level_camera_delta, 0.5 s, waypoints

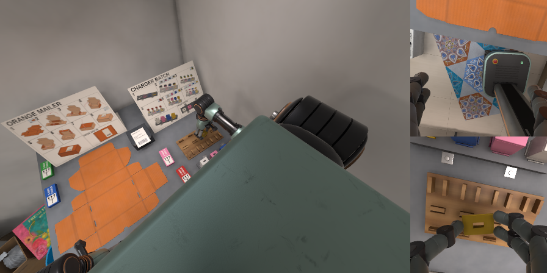R -7 707 434, -1 100 0, -63 0 -78, 39, tips 0 -28 145, 12 27 146, -12 28 147. L -333 676 -109, 0 100 0, 72 0 69, 126, tips 0 75 145, 12 -74 147, -12 -74 147. Base. Camera 817, 0 86 50, 100 0 0

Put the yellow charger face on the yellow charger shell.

R513507496500497500485t500503499i500498499m500497500 L500500500 B500500500
